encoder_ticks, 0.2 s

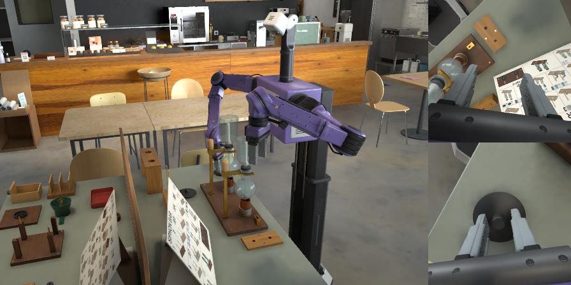R joints 97 64 34 123 62 52 -90, 294 -255 30, -15 14 -98, 70 71 -1, 36. L joints 147 98 58 122 -20 -151 43, 359 421 385, 0 0 -100, 74 67 0, 66. Torso joints 819. Base. Camera 840 1566 917, -25 -90 -36, -96 28 -2
3153,2772,2437,3448,2752,2642,1020,36,3715,3159,2706,3434,1820,333,2532,66,819,0,0,2048

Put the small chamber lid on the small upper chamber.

3153,2773,2436,3449,2751,2643,1019,1,3715,3159,2706,3434,1820,333,2532,66,819,0,0,2048
